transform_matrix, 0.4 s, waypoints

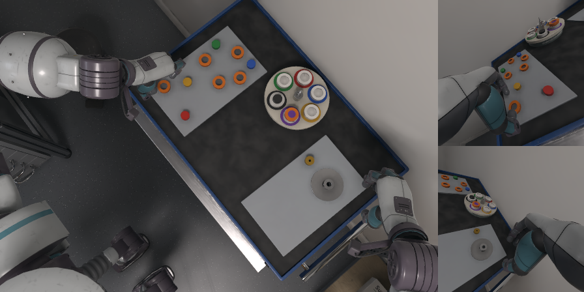R 770 -225 155, 1 1 -100, 82 57 1, 46, tips 21 25 153, 34 92 155, 9 91 155. L 584 338 39, 0 1 -100, -100 -2 -1, 27, tips 24 -25 133, 25 -91 135, 9 -54 93. Base. Camera 486 -25 1042, 10 13 -99, 77 -63 0
right matrix: -0.575 0.818 0.009 0.770 0.818 0.575 0.006 -0.225 0.000 0.010 -1.000 0.155; gripper: 0.046; thumb: 0.021 0.025 0.153; index: 0.034 0.092 0.155; middle: 0.009 0.091 0.155
left matrix: 0.017 -1.000 0.005 0.584 -1.000 -0.017 0.009 0.338 -0.009 -0.005 -1.000 0.039; gripper: 0.027; thumb: 0.024 -0.025 0.133; index: 0.025 -0.091 0.135; middle: 0.009 -0.054 0.093
base: 0.000 0.000 0.000

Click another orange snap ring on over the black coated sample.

right matrix: -0.575 0.818 0.008 0.770 0.818 0.575 0.005 -0.225 -0.001 0.009 -1.000 0.155; gripper: 0.047; thumb: 0.021 0.024 0.153
left matrix: 0.016 -1.000 0.011 0.584 -1.000 -0.016 0.002 0.341 -0.002 -0.011 -1.000 0.009; gripper: 0.026; index: 0.024 -0.091 0.135; middle: 0.009 -0.055 0.092
